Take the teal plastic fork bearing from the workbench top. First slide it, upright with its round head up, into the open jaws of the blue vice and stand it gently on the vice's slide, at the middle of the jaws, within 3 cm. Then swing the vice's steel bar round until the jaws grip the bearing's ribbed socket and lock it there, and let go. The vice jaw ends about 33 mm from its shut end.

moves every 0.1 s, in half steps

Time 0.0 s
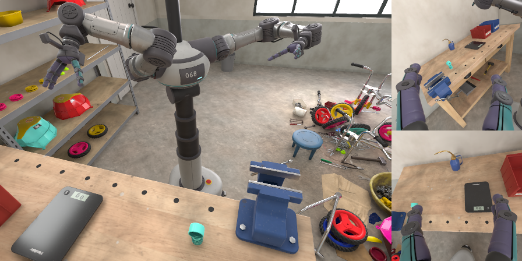C541 R415556360492563423403512520083t500450596i508549597m492549597e470549396 L567567417424518437448541575083t500550596i508451597m492451597e577567494

hold
R502500496501496503500 L499502497500498500500
R505504491501492507500 L500506496502494501500
R509506484500486513500 L502510492502492501500
R514510478501478519500 L500510491502492501500
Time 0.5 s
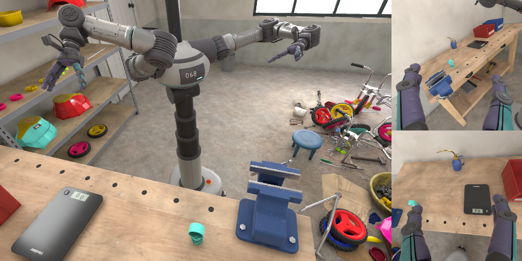C541 R416556359493563422401507514083t500450596i508549597m492549597e471550395 L568568416426519435445540573083t500550596i508451597m492451597e577567494

R517512473501474523500 L501512489502490501500
R517512473500472525500 L503516486504486502500
R518514471501472523500e503518490 L502520483503482504500
R518516471501472523500e504522489 L501520482503482504500
R520516472500470525500 L501520482504482502500
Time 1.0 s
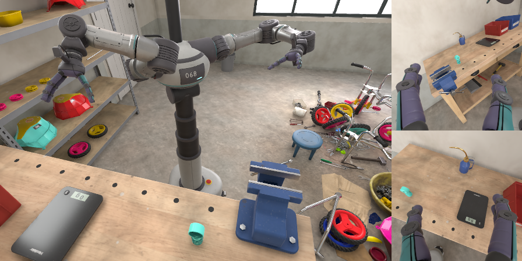C541 R422561350500563422403482486083t500450596i508549597m492549597e472554394 L568574411436519425434537565083t500550596i508451597m492451597e577569496

R520516472500470525500 L502522480505482503500
R522516473500470525500 L503522481505482503500
R522520473499470522500 L503522481504482502500
R522520473499470522500 L502520480504482502500
R523522474499470522500e503524490 L502520480504482502500
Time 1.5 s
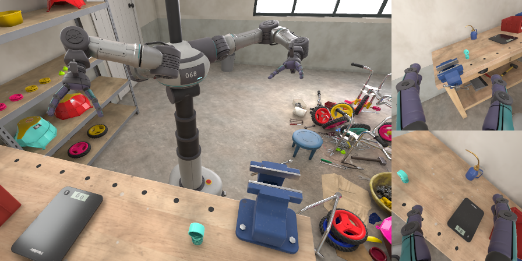C541 R428566342507564423417462460083t500450596i508549597m492549597e473558392 L569579406449521416423533555083t500550596i508451597m492451597e577570496

R525522475496470523500 L502522480504482502500
R525524475496470523500 L502522480504482505500
R524524477497468521500 L503522481504482505500
R524526477497468521500 L503522481504482502500
R526528478496468520500 L502522480504482502500
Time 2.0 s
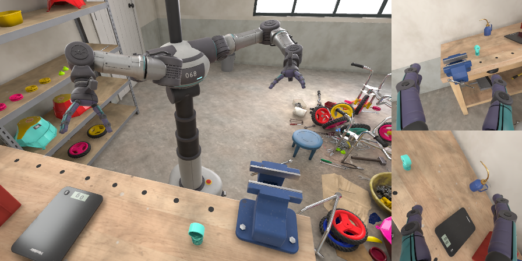C541 R434573336516565425441445440083t500450596i508549597m492549597e474564391 L570586400463523410414529542083t500550596i508451597m492451597e577570494

R528528479496468520500e503524495 L502522480504480502500
R527528480496468520500e500530491 L502520480504480502500
R527530480494468519500 L502520480504482502500
R527532480492468519500 L502520480504482505500
R527532483492468519500 L502522480504482505500
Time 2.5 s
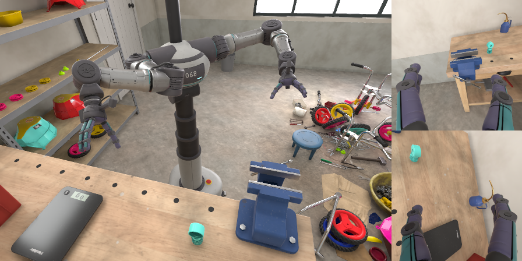C541 R442581330526565428473434430083t500450596i508549597m492549597e475571389 L571592395479525406407525527083t500550596i508451597m492451597e578569490

R529534484493468517500 L502522480504482502500
R528534486493468517500 L502522480504482502500
R530536487490468518500 L502522480504482502500
R530538487489468517500e503532499 L502522480504482502500
R531538490490466515500e501532498 L502524480504482502500
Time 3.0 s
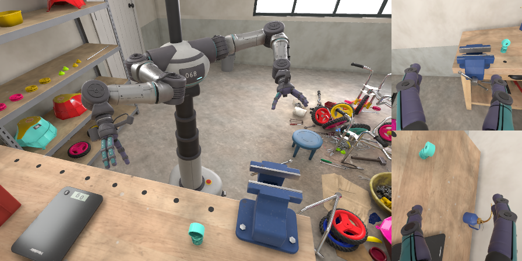C541 R450591326537564433505426432083t500450596i508549597m492549597e476578389 L571598389495528404403522512083t500550596i508451597m492451597e578569484

R530538491490466515500e498532499 L503524479505482503500
R530540491488468514500 L503526479505482503500
R532542492488468514500 L503528479503480504500
R532542495486466513500e504512505 L502530476503480504500
R531542497484466512500e506500506 L502532476504482502500
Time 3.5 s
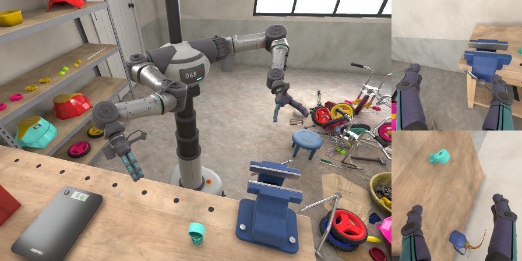C541 R459602324549562439534422448083t500450596i508549597m492549597e476584389 L572606383510532406402519496083t500550596i508451597m492451597e578571475

R530544498484468512500e506498506 L500534475504484502500
R531544501483468511500e506500506 L500538475504484502500
R531544501482468508500e502496501 L503542474504486502500
R530546503482468508500e500500500 L503544474504488502500
R537552500482470508500e498506499 L501540478502490501500
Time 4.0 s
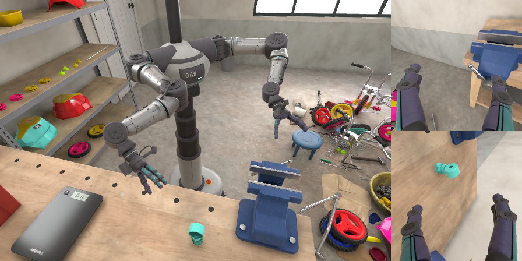C541 R468614324560558445554420474083t500450596i508549597m492549597e477584390 L573617376522535409403518484083t500550596i508451597m492451597e577575464

R548558492482472508500e498504499 L500532484500494500500
R547554485485480506500e492504493 L500526488
R543542480494488503500e490506492 L500522488500498500500
R527524483497496501500e493502496 L499516493
R511510492e496500495
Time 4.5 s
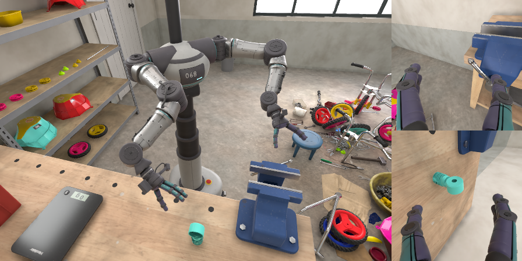C541 R478625320565556449559420488083t500450596i508549597m492549597e476586389 L573623373524535410403518481083t500550596i508451597m492451597e575580459

Re497498496
hold
R500498500
R506506494t500504500i500496500m500496500
R516514488t500505500i500495500m500495500e492500493
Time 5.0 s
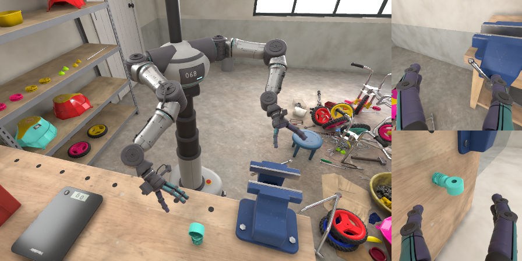C541 R479627319565556448559420488083t500452596i508547597m492547597e475585389 L573623373524535410403518481083t500550596i508451597m492451597e575580459

R525524479e483498486
R531530472499502502500t500504500i500496500m500496500e477502483
R534532471t500504500i500496500m500496500e475510484
R532530474i500496500m500496500e474522486
R529524477498500499500t500503500i500496500m500496500e472528485
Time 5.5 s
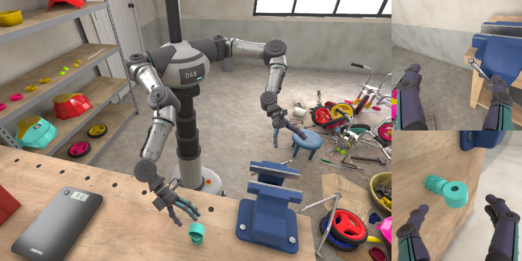C541 R488635312564556448559420488070t500459596i508540597m492540597e469588385 L573623373524535410403518481083t500550596i508451597m492451597e575580459

R525522479t500503500i500496500m500496500e470530488
R520518484i500496500m500496500e470526488
R516514488t500503500i500496500m500496500
R512508491t500503500i500496500m500496500
R508506493t500503500i500496500m500496500
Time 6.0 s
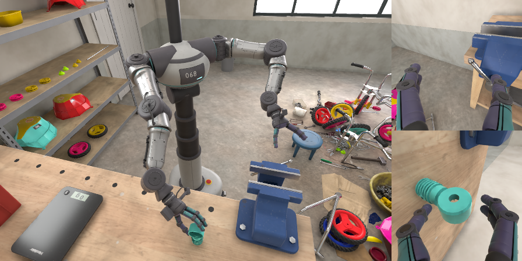C541 R492638308565555447559420489060t500463596i508534597m492534597e461594382 L573623373524535410403518481083t500550596i508451597m492451597e575580459

R505504496t500503500i500496500m500496500
Rt500503500i500496500m500496500
Rt500503500i500496500m500496500
Rt500503500i500496500m500496500
Rt500504500i500495500m500495500
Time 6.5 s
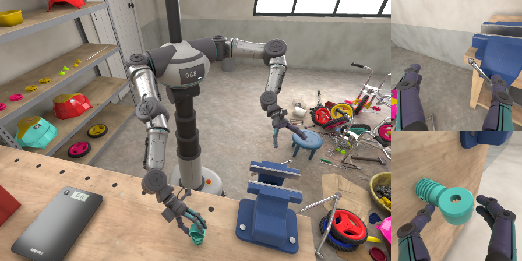C541 R493639307565555447559420489050t500467596i508529597m492529597e459596382 L573623373524535410403518481083t500550596i508451597m492451597e575580459

Rt500504500i500495500m500495500
Rt500504500i500495500m500495500
Rt500503500i500495500m500495500
Rt500500499i500495500m500495500
Rt500502500i500498500m500498500
